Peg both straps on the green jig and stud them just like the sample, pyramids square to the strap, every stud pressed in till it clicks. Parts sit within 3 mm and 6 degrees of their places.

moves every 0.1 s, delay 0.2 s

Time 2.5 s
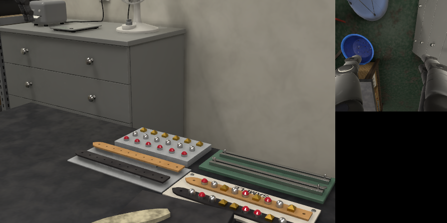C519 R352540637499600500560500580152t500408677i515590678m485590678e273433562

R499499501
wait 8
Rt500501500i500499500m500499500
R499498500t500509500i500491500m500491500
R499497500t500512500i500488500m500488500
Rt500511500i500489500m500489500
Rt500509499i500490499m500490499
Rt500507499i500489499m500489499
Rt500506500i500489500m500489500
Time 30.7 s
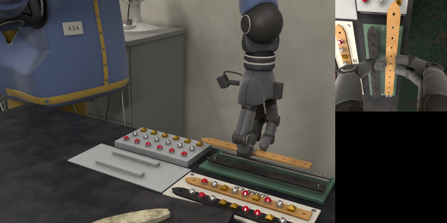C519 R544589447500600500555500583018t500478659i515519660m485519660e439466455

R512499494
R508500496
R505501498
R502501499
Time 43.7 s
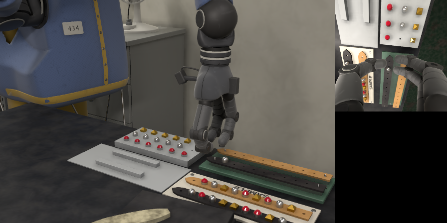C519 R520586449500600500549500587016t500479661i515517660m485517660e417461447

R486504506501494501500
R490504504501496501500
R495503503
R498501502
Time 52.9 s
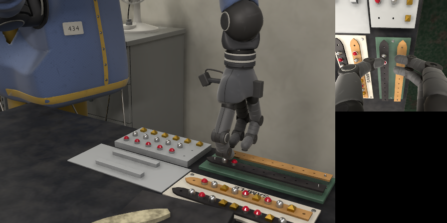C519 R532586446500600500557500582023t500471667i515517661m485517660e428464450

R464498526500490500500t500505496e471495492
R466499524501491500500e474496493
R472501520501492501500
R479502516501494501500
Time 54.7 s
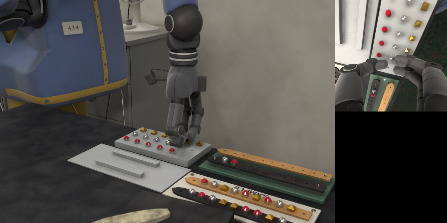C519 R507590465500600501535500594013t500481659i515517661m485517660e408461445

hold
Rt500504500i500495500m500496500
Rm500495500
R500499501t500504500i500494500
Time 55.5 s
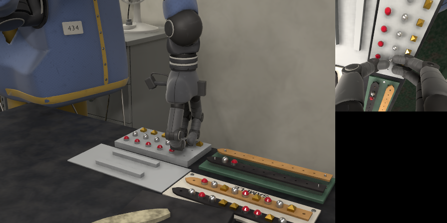C519 R507592465500600501535500594004t500485659i515512661m485512660e409462445

Rt500502497m500501499
hold
Rt500503499i500496499m500499500
Rm500499500
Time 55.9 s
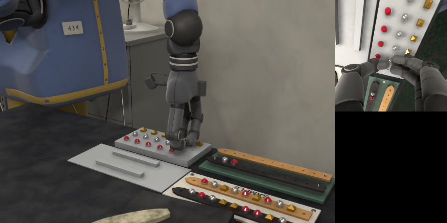C519 R507592465500600501535499594003t500485659i515512661m485509659e409462445

hold
Ri500496498
R500498501
R500495501
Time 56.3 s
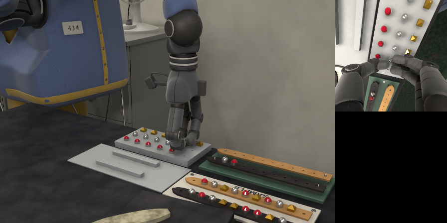C519 R507592465500600501535500594002t500485659i515512661m485508659e409462445

R500491501
R501487500e499493504
R503485499
R508486495500501500500
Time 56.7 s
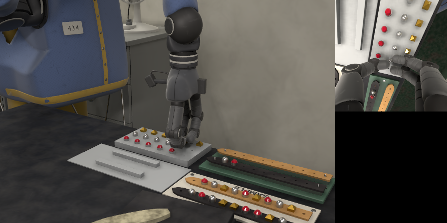C519 R507590465500600501535499594002t500485659i515512661m485508659e408461445

R514490489500503500500
R522495481500505501500
R529498475499507501500
R531499473499508500500e526506505
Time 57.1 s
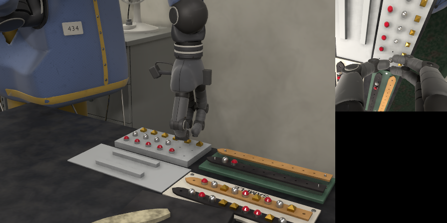C519 R511585462500600501537499593002t500485659i515512661m485508659e409459447

R532498473499508499500e526507505
R532498474499508499500e527510505
R531499474499508499500e528511506
R526499478499507499500e525510506
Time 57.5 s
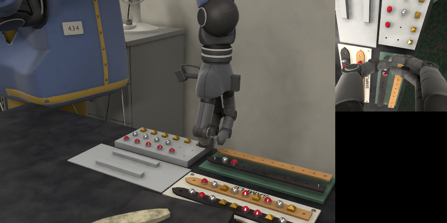C519 R524585449499600501548500588002t500485659i515512661m485508659e421461449

R519500484499505500500
R514501488499503500500
R510501493499502499500
R505501496499502499500
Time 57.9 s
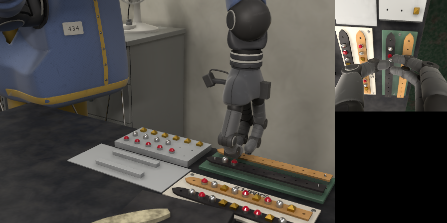C519 R536585439499600501556500583002t500485659i515512661m485508659e432465452

R502500498
R501500500
R501499501
hold
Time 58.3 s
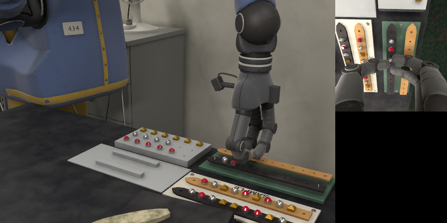C519 R539586436500600500558500581002t500485659i515512661m485508659e434466452

hold
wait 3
R498501502
R497504503
R498504502
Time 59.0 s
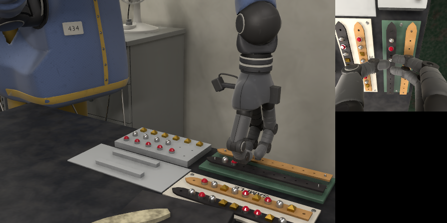C519 R539587436500600500558500581002t500485659i515512661m485508659e435466452

R499503501
R500503501
R500503501
R500502501
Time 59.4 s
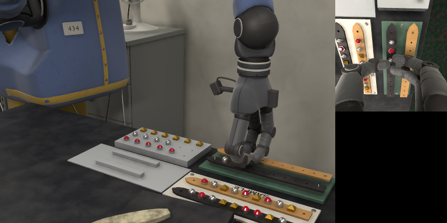C519 R538589436500600500558500581002t500485659i515512661m485508659e434468452

hold
R500501501
hold
R500499501
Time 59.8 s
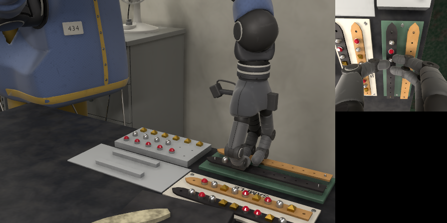C519 R538590436500600500558500581002t500486659i515512661m485508659e434469451

hold
hold
Rt500501500i500497499
Rt500500499i500499500
Rt500498500i500502500m500502500
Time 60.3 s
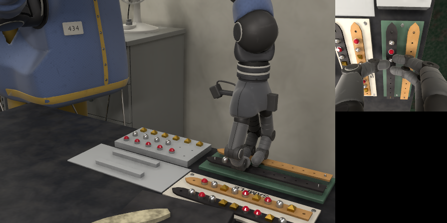C519 R538590436500600500558500581002t500486659i515512661m485508659e434469451

Rt500497500i500503500m500503500
Rt500495500i500505500m500505500
Rt500497500i500505499m500507500
Ri500503499m500506501
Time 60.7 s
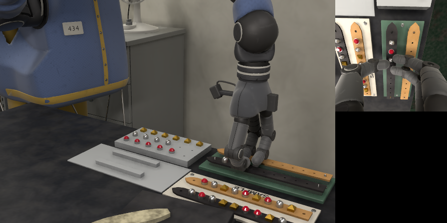C519 R538590436500600500558500581005t500484659i515513661m485510659e434469451

hold
R500496502
R500492502
R500491505
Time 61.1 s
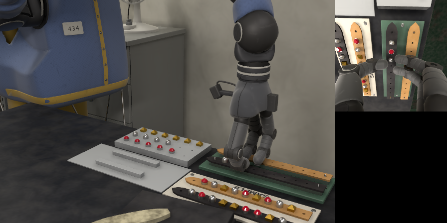C519 R538590436500600500558500581013t500481659i515517660m485516660e434469451

R501493511
R501498511
R501502507
R499509502
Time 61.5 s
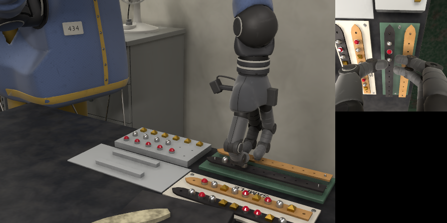C519 R539588439500600500558500581013t500481659i515517660m485517660e434467452

R496515497e503509497
R496516496t500499502
R498513498t500496505
Rt500494508
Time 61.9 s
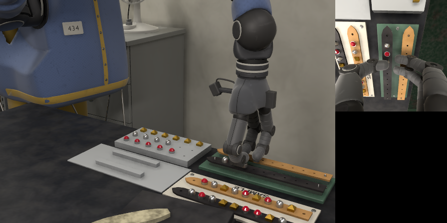C519 R538591439500600500559500581010t500485654i515517660m485517660e434468451

Rt500492509
Rt500491511
R501503504t500489512
R504493507t500488513
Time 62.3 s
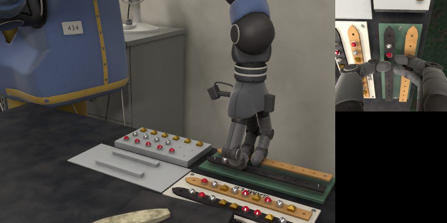C519 R538591438500600499559500581007t500487651i515517660m485517660e434469451

R503487509t500488513
R499487508t500490509
R494490509500499500500
R490493513500497500500t500501498
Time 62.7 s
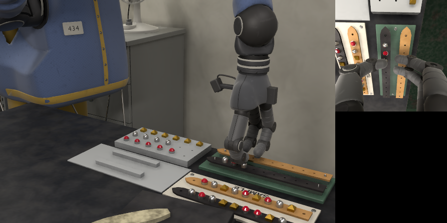C519 R539588441500600500558500581017t500477663i515517660m485517660e434467452

R485496520500494500500t500507494
R479499529500492500500t500507493e484494496
R475499534500491500500t500505495e482492496
R474498535501490500500e482493496
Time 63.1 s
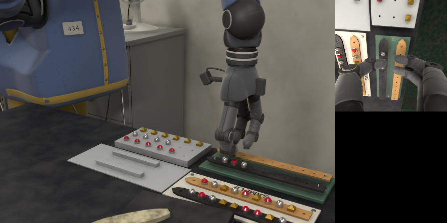C519 R533586448500600499553500585017t500478662i515517660m485517660e430464451

R477499532501490501500
R481501525501492501500
R487503519501495501500
R491505514500497500500
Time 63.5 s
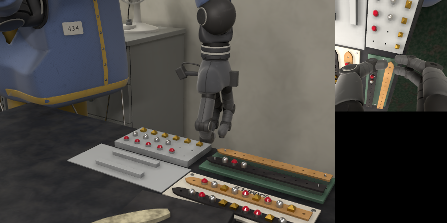C519 R523586462500600500540500592013t500481658i515517660m485517660e421460450

R494505510500497500500
R496503506
R498501504
hold
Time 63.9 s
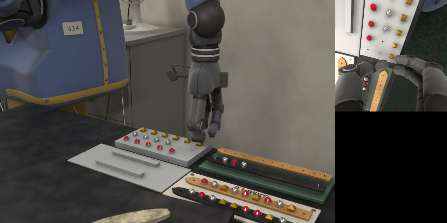C519 R519588467500600500535500594013t500481658i515517660m485517660e419460449

hold
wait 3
R500502501
R500505500
R500507500
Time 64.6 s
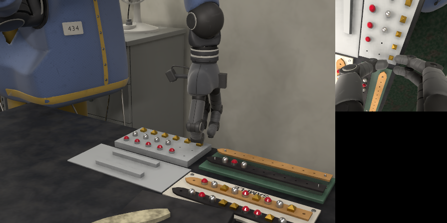C519 R518589467500600500535500594013t500481658i515517660m485517660e419461449

R500506501
R500503502
hold
hold
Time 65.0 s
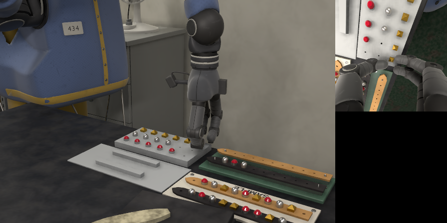C519 R518592467500600500535500594013t500481658i515517660m485517660e419463448

R500499501t500504500i500495500m500495500
hold
Rt500504500i500495500m500495500
Rt500504500i500495500m500495500
Ri500495500m500495500
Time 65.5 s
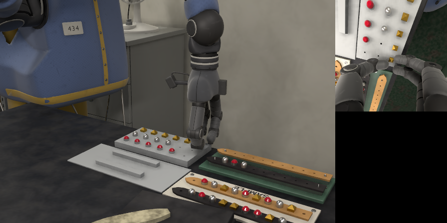C519 R518592467500600500535500594008t500484658i515514660m485514660e419463448

Rt500499500i500499500m500498500
Rt500501498i500498498m500500499
Rt500502498
Rt500503498i500496498m500499499
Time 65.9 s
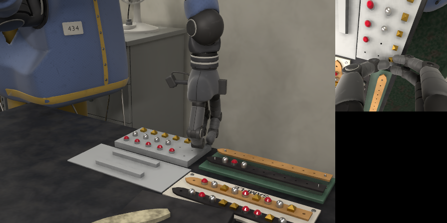C519 R518592467500600500535500594003t500485659i515512661m485509660e419463448

Rt500503499
hold
hold
R500495501
R500491501e500495502
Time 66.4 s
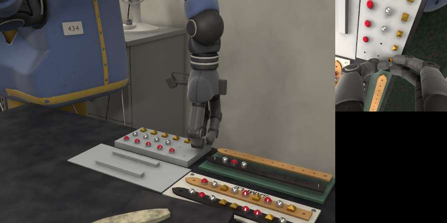C519 R518592467500600500535500594002t500485659i515512661m485508659e419463448

R501486500
R503484498
R506486493500501500500
R510490487500503500500
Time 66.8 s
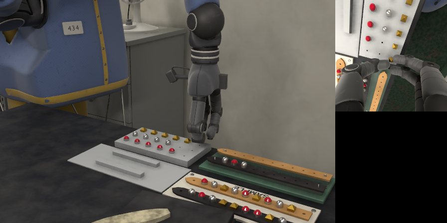C519 R519588467500600500535500594002t500486659i515513661m485508659e419460449

R517494478500506500500
R523498470500507500500e518507504
R525499467500508500500e522507505
R525498467499508500500
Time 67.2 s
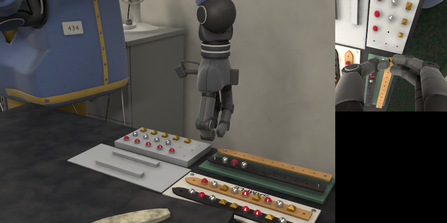C519 R523585461500600500540500592002t500486659i515513661m485508659e421460449

R524498467499508500500
R524499469499507500500
R520499474499506499500
R515500480499505499500
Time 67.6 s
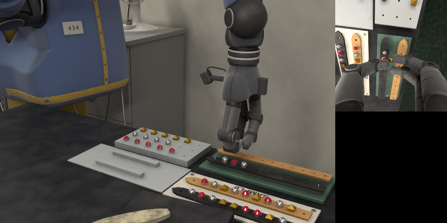C519 R536585443499600501552499586002t500486659i515513661m485508659e430463452

R510501486499504500500e514507505
R508501491499503500500
R505501495
R502500497
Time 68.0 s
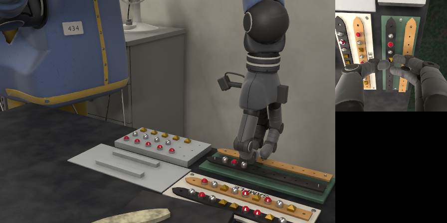C519 R542586434499600501558500582002t500486659i515513661m485508659e438467454

hold
R500499501
hold
hold
hold
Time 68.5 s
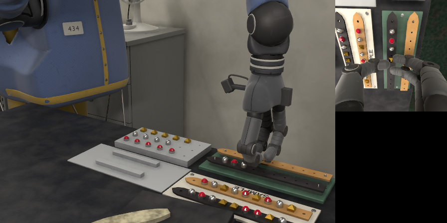C519 R543587433500600500558500581002t500486659i515513661m485508659e439468454

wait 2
R499502503
R498505503
R498505502
R499503502
R500502502
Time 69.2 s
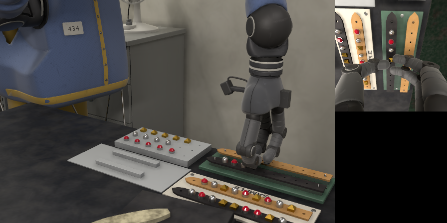C519 R543588433500600500558500581002t500486659i515513661m485508659e439469454

R500502501
R500502501
R499501501
hold
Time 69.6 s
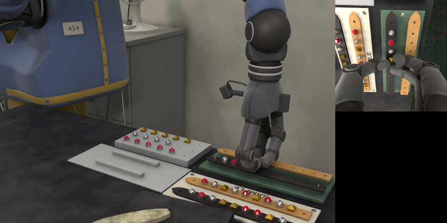C519 R543590434500600500558500581002t500486659i515513661m485508659e439470453

R500499501
hold
hold
Rt500502499i500496498
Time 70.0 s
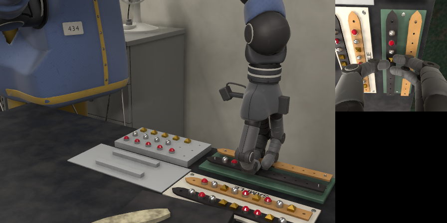C519 R543591433500600500558500581002t500486659i515513661m485508659e439470453

Rt500501500i500499499
Rt500499500i500501500m500501500
Rt500498500i500502500m500503500
Rt500496500i500504500m500504500
Ri500505500m500507501
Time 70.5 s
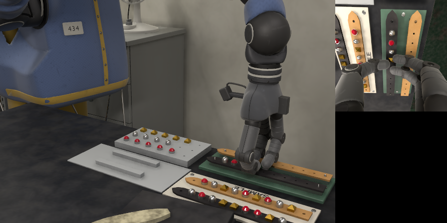C519 R543591433500600500558500581003t500485659i515513661m485508659e439470453

Ri500503500m500506501
Rm500505501
Ri500500499
hold
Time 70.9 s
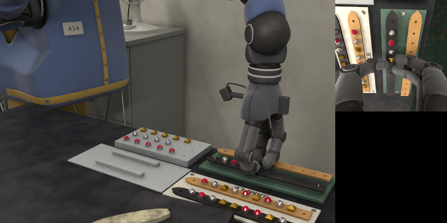C519 R543591433500600500558500581012t500482659i515517661m485515660e439470453

R500498501
R500494502
R500490503
R500491508
R501495512
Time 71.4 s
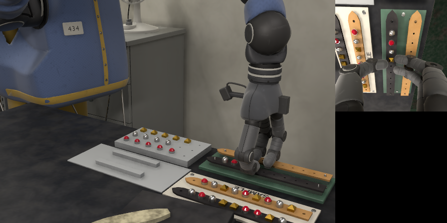C519 R543590433500600500558500581013t500481659i515517660m485517660e439470453

R501501510
R500506505
R497513499
R495517495e501512495
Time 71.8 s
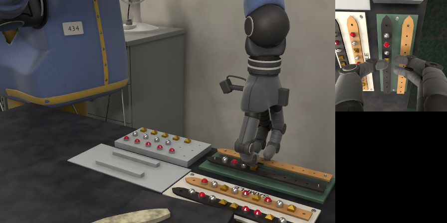C519 R543588437500600500558500581013t500481659i515517660m485517660e439469454

R496515496e502509497
Rt500494507
Rt500492509
R500509502t500490511
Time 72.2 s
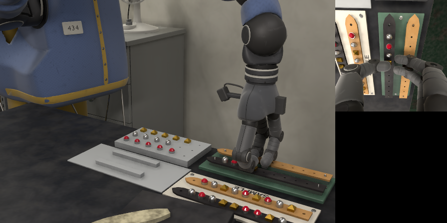C519 R542592435500600500558500581006t500488651i515517660m485517660e438470453

R501507502t500488512
R503498505500500500500t500487513
R504489508t500486514
R501486508t500487512
R496488507t500490508
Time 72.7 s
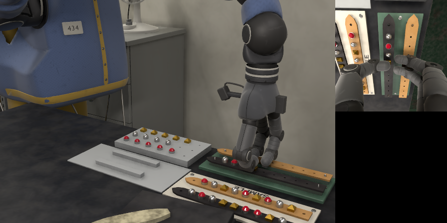C519 R542590436500600500558500581009t500485655i515517660m485517660e439469453

R490491511500499500500t500497502
R486495516500497500500t500506495
R479497525500494500500t500509493e482493494
R472498532500493500500t500507494e477492493
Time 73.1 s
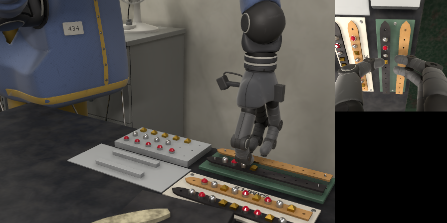C519 R541586440500600500558500581022t500472667i515517660m485517660e436466453

R470498534500493500500e475494492
R470499534501492500500e477495493
R469500535501492501500t500501499e479495494
R470499533501492501500e481496495
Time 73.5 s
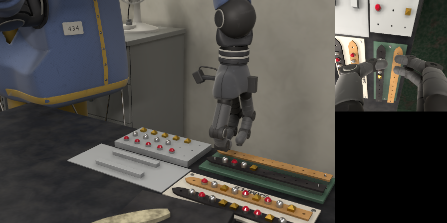C519 R530586452501600499550500587014t500481659i515517660m485517660e426462450

R475499529501493501500
R480501523501495501500
R487503516500497501500
R491504511500498500500
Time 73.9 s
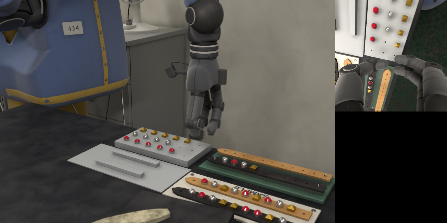C519 R517586466500600500539500592013t500482658i515517660m485517660e416459448

R494504507
R496502504501499501500
R499500503
R500499502500500500500
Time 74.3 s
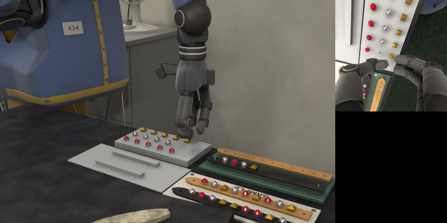C519 R512588471500600500536500593013t500482658i515517660m485517660e414460447

hold
hold
hold
R500503502
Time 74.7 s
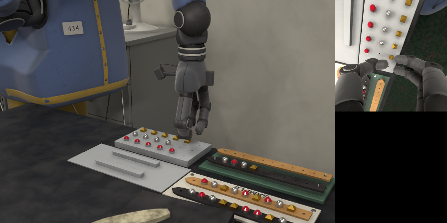C519 R512588472500600500535500594013t500482658i515517660m485517660e414460447

R500506502
R500507501
R500507501e503504499
R500504502
